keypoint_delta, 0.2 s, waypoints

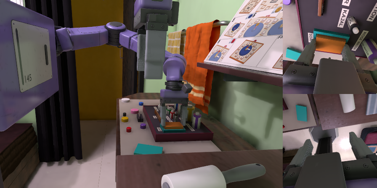R 14 35 337, 0 100 0, 14 0 -99, 94. L 130 264 624, 2 98 -18, 99 0 12, 66. Base. Camera 333, 1 25 97, 100 -4 0

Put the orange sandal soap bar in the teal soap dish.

R500500500 L500504500494500500506500501 B500500500
